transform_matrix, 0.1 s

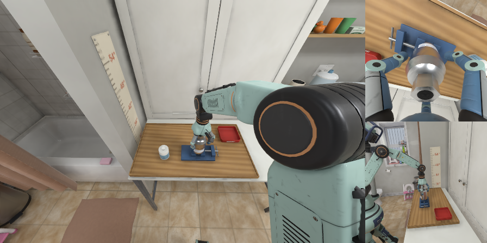R 472 200 998, 0 0 -100, 1 100 0, 84, tips 0 -50 146, 44 25 146, -43 25 146. Base. Camera 54 224 1533, 72 12 -69, 16 -99 0
matrix: -1.000 0.014 0.004 0.472 0.014 1.000 0.001 0.200 -0.004 0.001 -1.000 0.998; gripper: 0.084; thumb: 0.000 -0.050 0.146; index: 0.044 0.025 0.146; middle: -0.043 0.025 0.146
base: 0.000 0.000 0.000

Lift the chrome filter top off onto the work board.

matrix: -0.863 0.504 0.004 0.472 0.504 0.863 -0.001 0.200 -0.004 0.001 -1.000 0.998; gripper: 0.083; thumb: 0.000 -0.049 0.146; index: 0.043 0.025 0.146; middle: -0.043 0.024 0.146
